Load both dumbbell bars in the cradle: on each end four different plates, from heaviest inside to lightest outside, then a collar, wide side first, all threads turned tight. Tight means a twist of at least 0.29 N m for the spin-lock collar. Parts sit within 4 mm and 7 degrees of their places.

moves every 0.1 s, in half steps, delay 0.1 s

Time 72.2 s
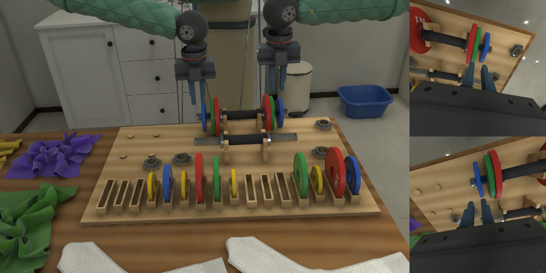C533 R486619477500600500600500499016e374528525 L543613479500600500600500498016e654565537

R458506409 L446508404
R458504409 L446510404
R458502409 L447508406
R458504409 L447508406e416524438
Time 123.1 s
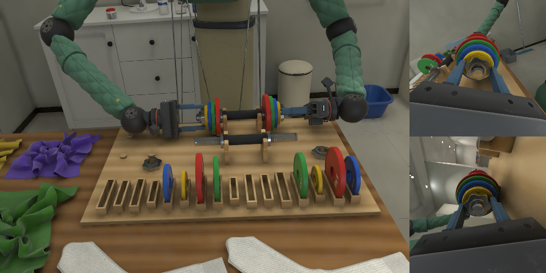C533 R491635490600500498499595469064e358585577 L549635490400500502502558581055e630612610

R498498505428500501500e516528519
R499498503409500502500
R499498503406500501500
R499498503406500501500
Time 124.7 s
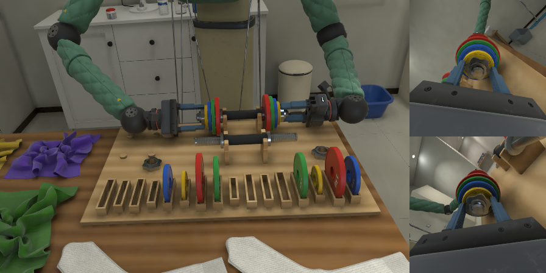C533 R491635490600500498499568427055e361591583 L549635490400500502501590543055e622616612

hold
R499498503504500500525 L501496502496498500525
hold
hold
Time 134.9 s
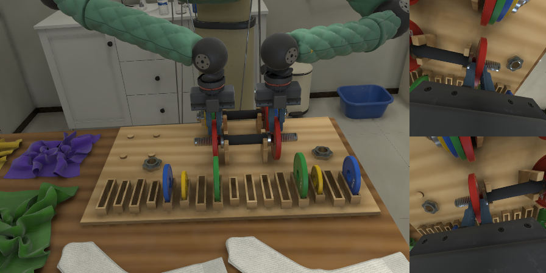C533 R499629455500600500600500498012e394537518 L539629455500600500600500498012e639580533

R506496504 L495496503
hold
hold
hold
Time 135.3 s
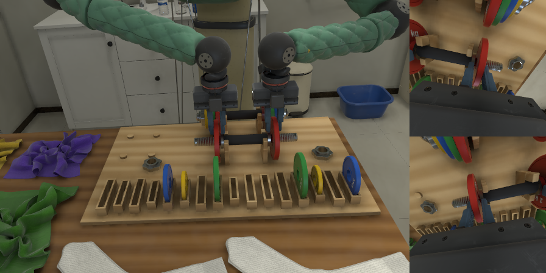C533 R500629455500600500600500498018e396537518 L538629455500600500600500498018e638581532

hold
hold
R497494504
hold
hold
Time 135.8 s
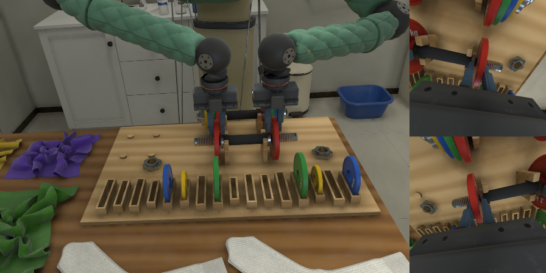C533 R500629455500600500600500498018e396537518 L538629455500600500600500498018e638581532

hold
R499484503 L499480503
R499468503 L497460504
R497450499 L498436501
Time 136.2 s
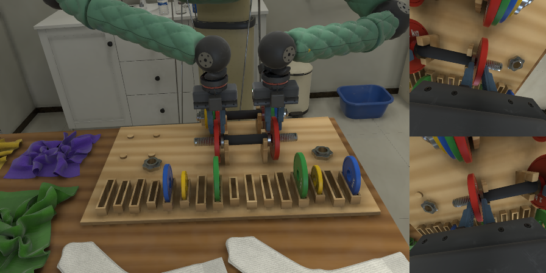C533 R500626455500600500600500498018e395536517 L538625455500600500600500498018e638580532

R497444495 L499426498
R497454477 L504434482e494480471
R499474458500500500503 L510454463500500500503e489482470
R497494437 L518488439e480490470
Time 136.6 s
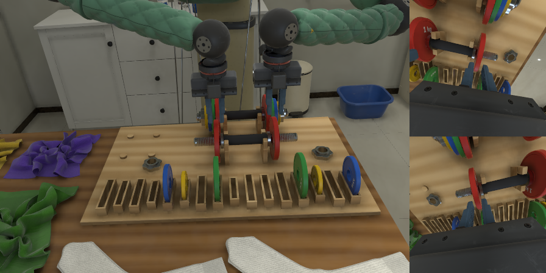C533 R500618450500600500600500498018e396531516 L539613451500600500600500498018e638575527

R497502416500500500504 L523508418
R495506408 L525520408
R495506408 L526520406
R495504415 L525518408
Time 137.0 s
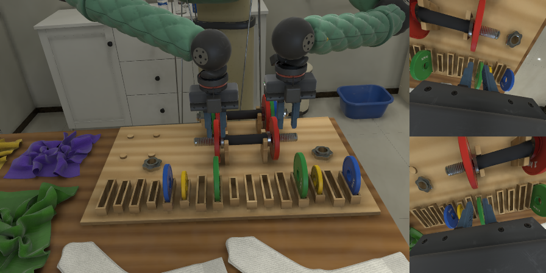C533 R499619431500600501600500498022e407532512 L544617432500600501600500498021e633574521

R495504424 L522516417497500499503
R495502442 L516512435
R496500462 L510508459
R498498483 L506502481
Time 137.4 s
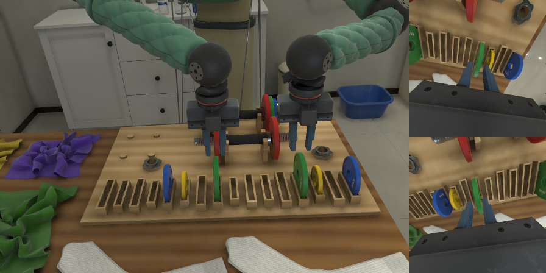C533 R499621418500600501600500498022e416532510 L548621417500600500600500498024e628574516

hold
R497496504 L499496503
hold
hold
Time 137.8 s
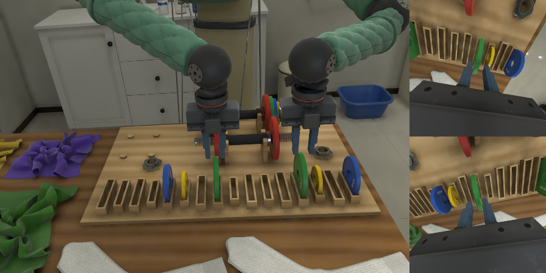C533 R498621417500600500600500498022e417532510 L549621416500600500600500498024e628574516

hold
R501514502 L499514503
R499530503 L499530503
R500538504 L499538503
R499530503499500498478 L498530501500500500476
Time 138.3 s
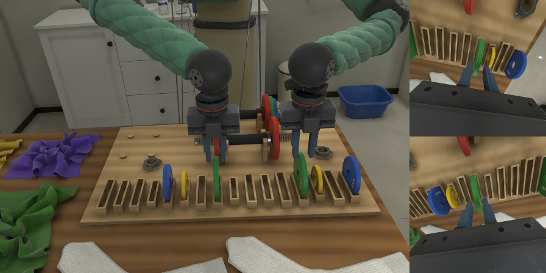C533 R499625417500600500600500498022e419535511 L549626416500600500600500498024e627575517

R499518503 L499518503
R496506502 L499506503
R497498504
hold
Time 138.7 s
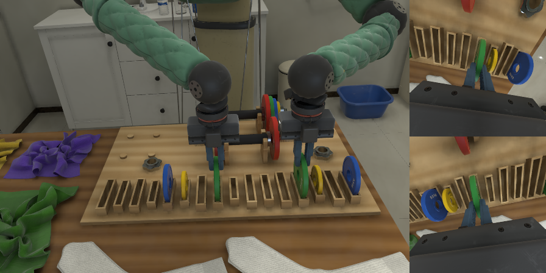C533 R499629417501600500600499498011e420537511 L549629416500600500600500498011e626576517

hold
hold
hold
R499480503 L499480503
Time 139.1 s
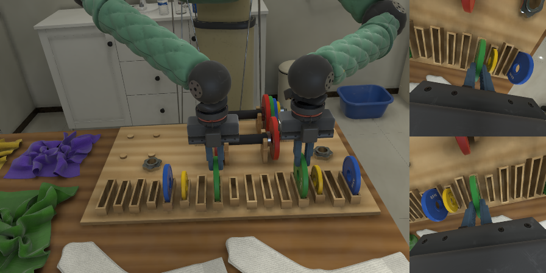C533 R499629417501600500600499498011e420537511 L549629416500600500600500498011e626576517

R499462503 L499462503
R499438503 L499438503
R498424505 L498424505
R498440505 L498442505
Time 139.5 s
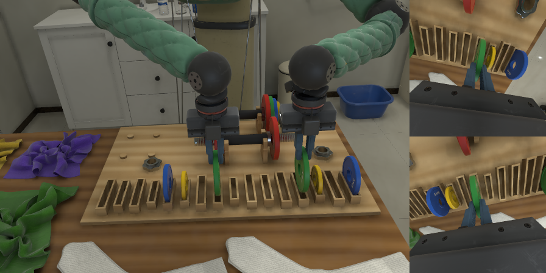C533 R499623417501600500600499498011e417534510 L549623416500600500600500498011e627575516

hold
L499492503
hold
hold
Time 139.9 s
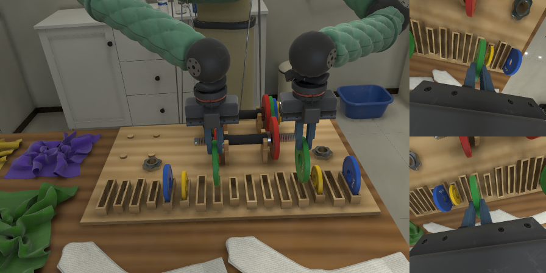C533 R499618417501600500600499498011e416531510 L549618416500600500600500498011e628573515

hold
R489486517 L502490517
R475482531 L506490533
R455478548 L511492553
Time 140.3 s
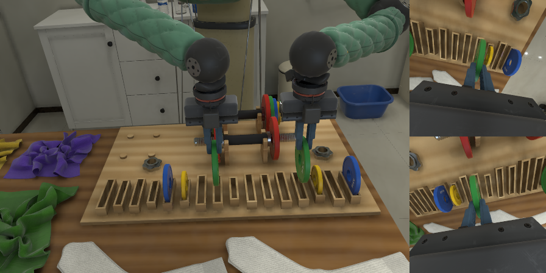C533 R497617419501600500600499498011e411530511 L549618419500600500600500498011e630573517

R443476561 L518494570e535498529
R434478572 L524496582e547494539
R436486580 L529498586e550494544
R444504587 L536506587e552492549
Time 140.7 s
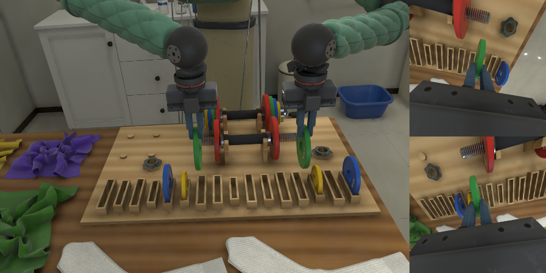C533 R484614433501600499600499498011e391528516 L554618434500600500600500498011e642571527

R457522592 L539516581e550490549
R477540586 L530524572e537492542
R488548576501500502500 L516528566
R496542558 L502524553
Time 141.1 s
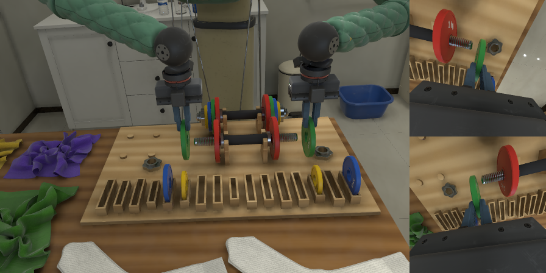C533 R479623451500600500600500498011e380532523 L560624450500600500600500498011e652568538

R500526536 L493514535
R510510520 L482502518
R520496508 L474494507
R526490502 L472492503
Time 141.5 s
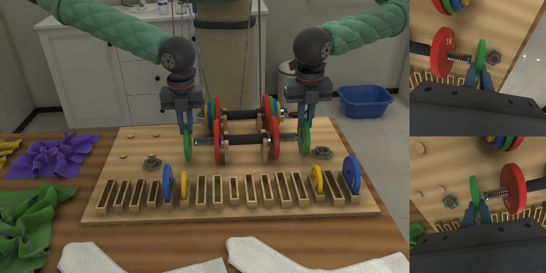C533 R481627455500600500600500498011e380534524 L557627454500600500600500498011e652570539

R526492502 L472492503
R517492502 L481492503
hold
hold
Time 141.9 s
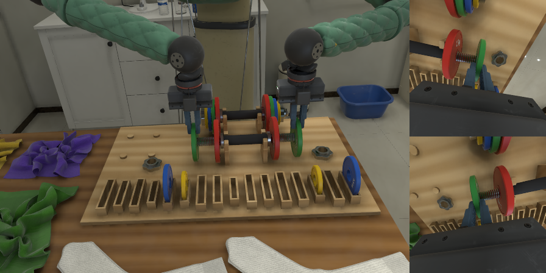C533 R485627455500600500600500498011e383535522 L554627454500600500600500498011e649572538

hold
R513492503 L487492505
R526492502 L474492502
R535492502 L465492502
R533492503 L463492503
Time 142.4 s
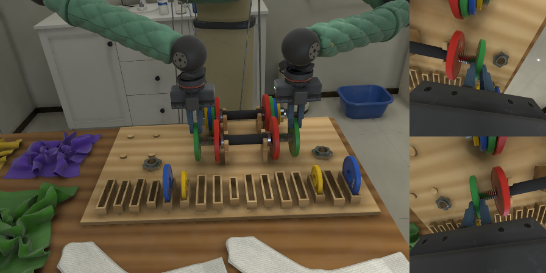C533 R487627455500600500600500498011e385535521 L551627454500600500600500498011e648573537

R527492504 L471492504
R520496503500500500510 L475496504500500500510
R510496502500500500506 L486496503500500500506
R504496503
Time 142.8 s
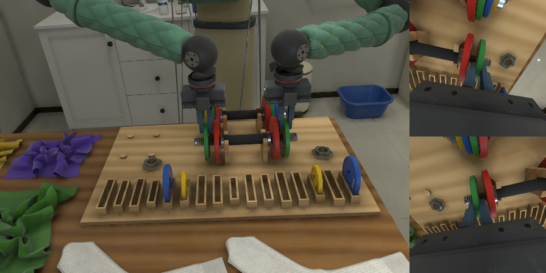C533 R493627455500600500600500498011e389535520 L545627454500600500600500498011e643577535

R502496504
hold
hold
hold
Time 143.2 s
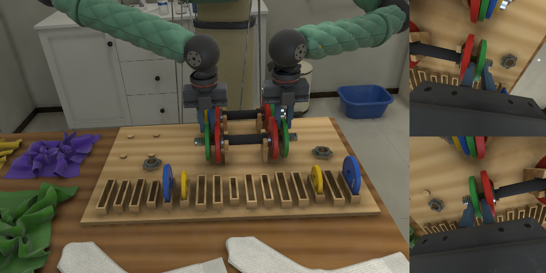C533 R494627455500600500600500498017e390536519 L545627454500600500600500498017e643577534

hold
hold
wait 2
R499484503 L499480503
R498470501 L499462503
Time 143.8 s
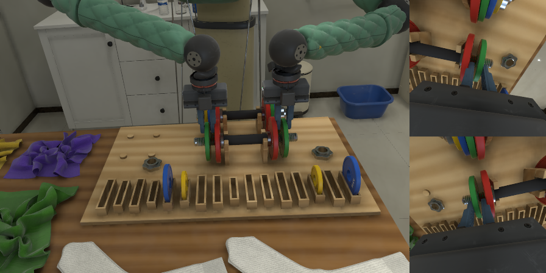C533 R494627455500600500600500498017e390536519 L545627454500600500600500498017e643577534

R496456500 L500438500
R493452495 L504430495
R484464481 L516440483
R475484465500500500503 L529468469
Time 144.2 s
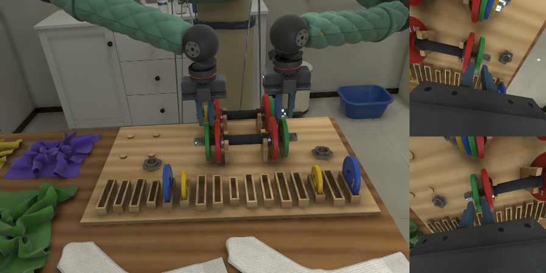C533 R493620454500600500600500498017e389532519 L545617454500600500600500498017e644574532

R462500448 L546496449
R454506433 L558512434500500500503
R449512427 L566522428
R450512429 L568522427498500501504
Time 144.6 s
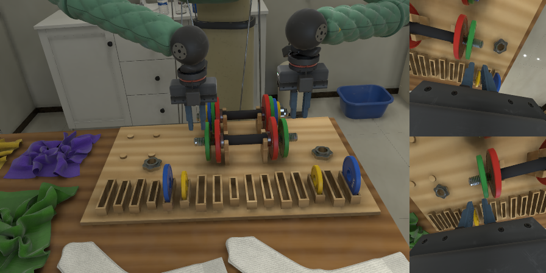C533 R485620442500600500600500498020e389531518 L556615442500600501600500498018e646570530

R447510428 L568524427
R448510430 L566522428
R453510434497500499503 L562520432499500498500
R459510442 L556518438
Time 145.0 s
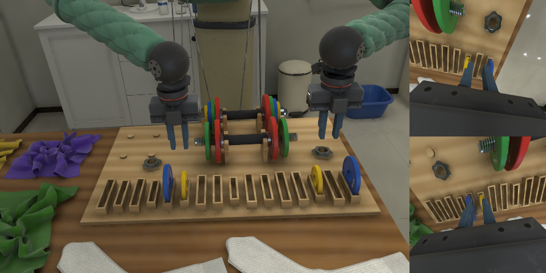C533 R475623426500600500600500498020e392532517 L570621426499600500600501498021e645568528

R469506457 L542514451
R479502473 L531506468
R489498488 L516502487
L505496497
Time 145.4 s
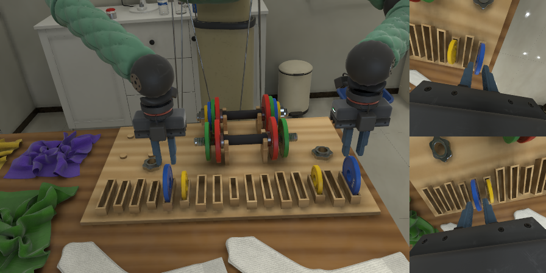C533 R469625418500600500600500498023e395532516 L578625416500600501600500498021e644567525

hold
R497496504
R496500502 L499500503
R498514501 L499514503
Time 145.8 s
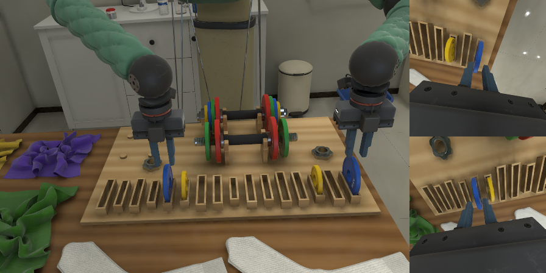C533 R469625418500600499600500498023e395533516 L579625416500600500600500498021e644567525

R499528503 L497528504
R500534504 L497532504
R499528503500500500477 L499528503500500500479
R499518503 L499518503
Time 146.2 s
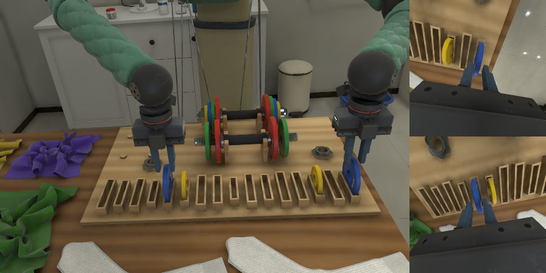C533 R469631417500600500600500498023e397536517 L579631416500600500600500498021e642570526

hold
hold
L499502503
hold
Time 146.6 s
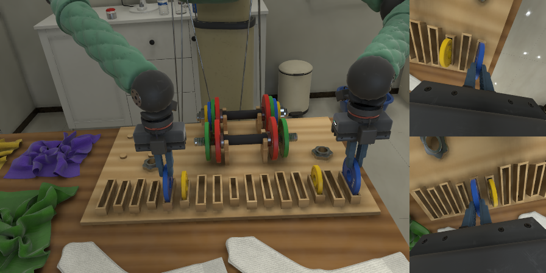C533 R469633417500600500600500498010e398537517 L579632416500600500600500498010e642570526

hold
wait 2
R499480503 L499486503
R499462503 L499466503
R499438503 L499442503e500482482
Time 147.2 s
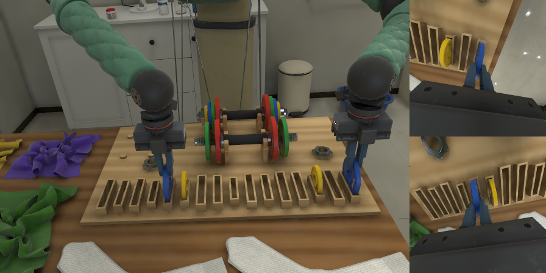C533 R469631417500600500600500498010e398536517 L579631416500600500600500498010e642570526

R498428505 L498430505
R498444505 L498444505
hold
hold
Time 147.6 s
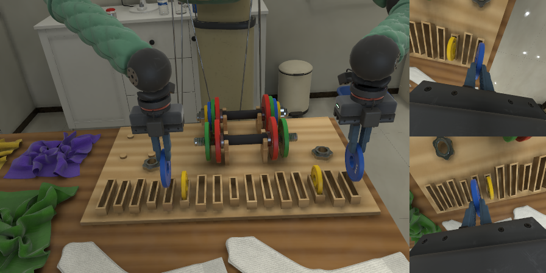C533 R469621418500600500600500498010e394530516 L579621416500600500600500498010e645565525

hold
L499494503
hold
R498492510 L496488509
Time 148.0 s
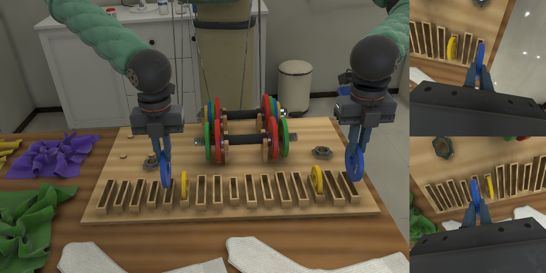C533 R469621417500600500600500498010e394531516 L579621416500600500600500498010e645565525

R502492521 L491480518
R507492539 L482480534
R511494557 L472488555
R515496573 L461498572
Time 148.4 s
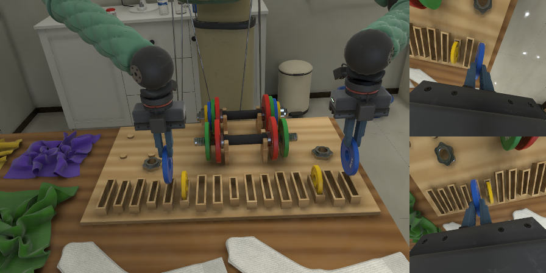C533 R470621424500600499600500498010e389530518 L575619422500600500600500498010e647565527

R518500583 L455502584
R520506587 L454506585
R521514588 L451508588
R522518583 L456514586
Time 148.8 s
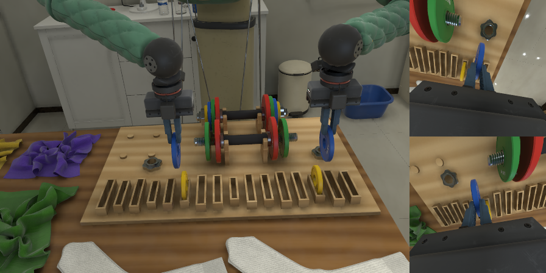C533 R474623440500600499600500498010e383531521 L567621437500600500600500498010e650566532

R521520577 L463520582
R516516562 L475522565
R509510545 L484518547
R510502524 L487510527
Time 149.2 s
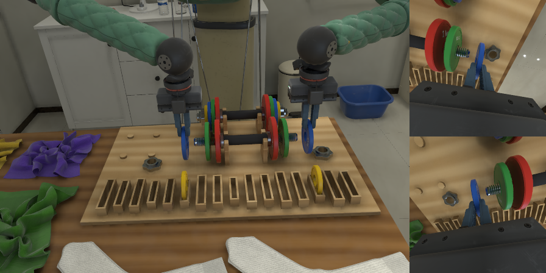C533 R478628454500600499600500498010e379534524 L560627453500600500600500498010e653569539

R520500512 L480500513
R527496504 L471496506
R528494501 L470494502
R521492502 L477492503
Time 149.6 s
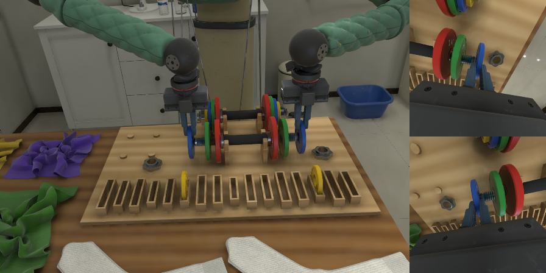C533 R483628455500600500600500498010e381535523 L556628454500600500600500498010e651571539

L488492502
hold
hold
hold
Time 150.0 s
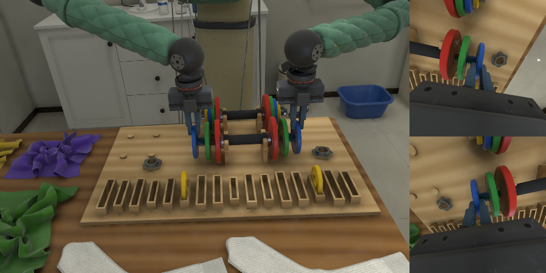C533 R485628456500600500600500498010e383535522 L554628454500600500600500498010e649573538

R513494503 L486494503
R526494502 L472494503
R530494502 L468494503
R523498502500500500510 L474496502500500500510
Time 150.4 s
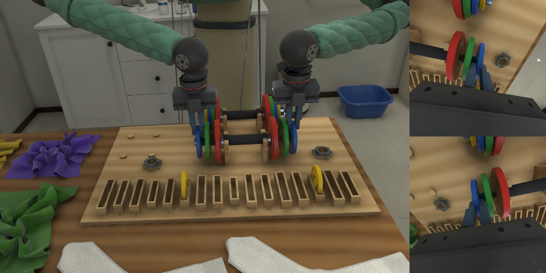C533 R488628455500600500600500498010e385536521 L550628454500600500600500498010e647574537

R514498502500500500506 L483496502498500501506
R506496504 L490496503
L496496505500500500500
hold
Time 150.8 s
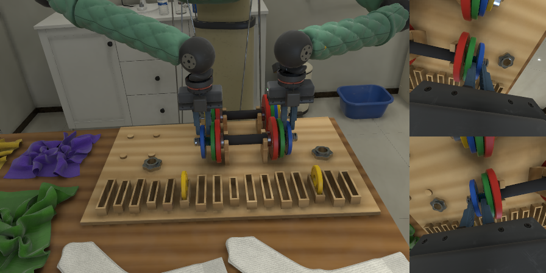C533 R491628455500600500600500498016e388536520 L548628454500600500600500498010e645576536

hold
hold
hold
hold
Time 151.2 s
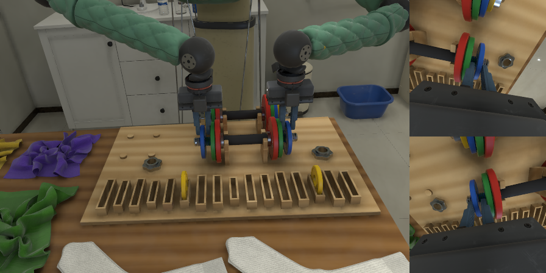C533 R491628455500600500600500498016e388536520 L548628455500600500600500498016e645576535

hold
R499478503e508504498 L499478503
R498460501 L500460500
R495450491 L502452490
R491458478500500500503 L506462477500500500503
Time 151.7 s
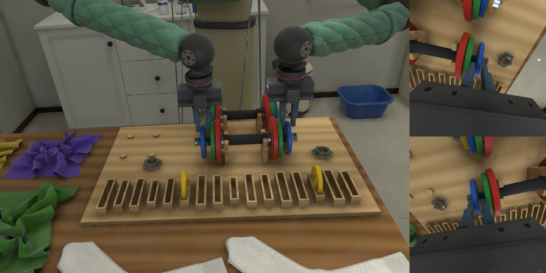C533 R491625455500600500600500498016e387535520 L548624454500600500600500498016e645575535

R483480450500500500503 L515484447500500500503
R475508425 L523510423
R468526406 L527526405
R466528398 L529528399
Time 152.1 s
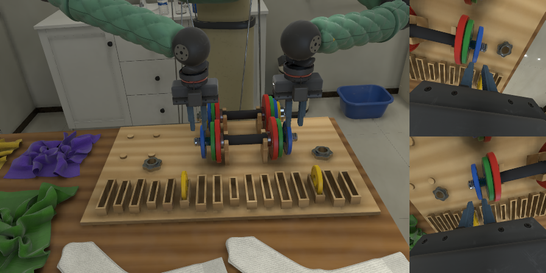C533 R487622443500600500600500498019e392533518 L551622442500600500600500498019e641574529

R464528399 L529526399
R467524409498500501503 L528524409497500499503
R474518428 L522516430
R483510455 L513508455
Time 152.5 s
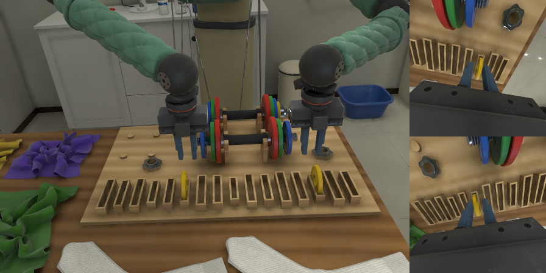C533 R481628424500600501600500498022e400535515 L557628423500600501600500498022e635574523

R489502479 L508502476
hold
R498496501
L497496504500500500500
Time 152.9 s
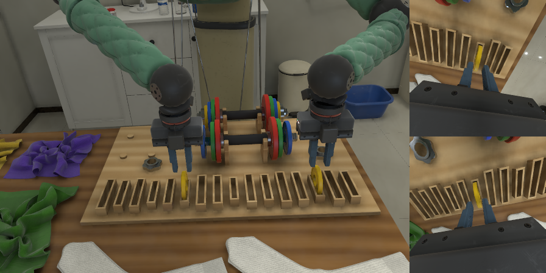C533 R479630417500600500600500498022e404536514 L559630416500600500600500498022e632574520

L499496503
R499500503 L499498503
R499512503 L499510503
R499524503 L499524503
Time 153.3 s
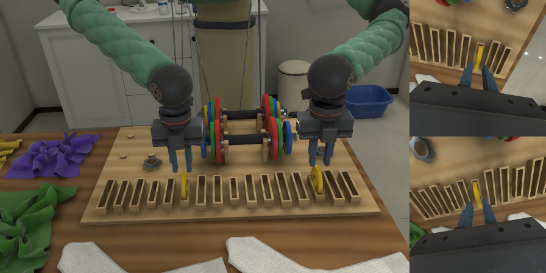C533 R479630417500600500600500498022e404536514 L559630416500600500600500498022e632574520

R500530504 L499530503
R499526503499498498478 L498528501500500500478
R499516503 L498516501
R497506504 L499506503
